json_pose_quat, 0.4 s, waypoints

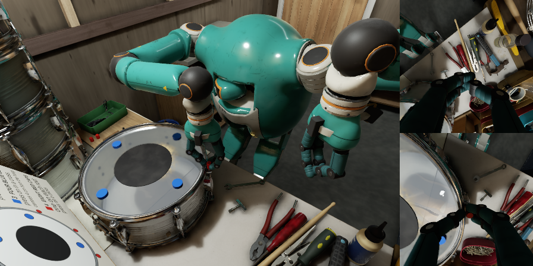R 413 100 929, -3 3 -100, -45 89 4, 4, tips 0 -10 145, 12 7 146, -12 15 147. L 370 349 1029, 1 1 -100, 61 80 1, 0, tips 0 -1 139, 12 7 141, -12 0 145. Base. Camera 718 385 1378, -55 -54 -64, -65 75 -7
{"right": {"position": [0.413, 0.100, 0.929], "rotation": [0.008, 0.230, -0.973, -0.020], "gripper": 0.004, "thumb": [0.000, -0.010, 0.145], "index": [0.012, 0.007, 0.146], "middle": [-0.012, 0.015, 0.147]}, "left": {"position": [0.370, 0.349, 1.029], "rotation": [0.004, 0.319, 0.948, 0.005], "gripper": 0.000, "thumb": [0.000, -0.001, 0.139], "index": [0.012, 0.007, 0.141], "middle": [-0.012, 0.000, 0.145]}, "base": [0.000, 0.000, 0.000]}

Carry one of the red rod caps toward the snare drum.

{"right": {"position": [0.413, 0.101, 0.938], "gripper": 0.032, "thumb": [0.000, -0.023, 0.146], "index": [0.012, 0.026, 0.146], "middle": [-0.012, 0.028, 0.146]}, "left": {"rotation": [0.005, 0.315, 0.949, 0.004], "thumb": [0.000, 0.006, 0.142], "index": [0.012, -0.006, 0.147], "middle": [-0.012, -0.007, 0.148]}}
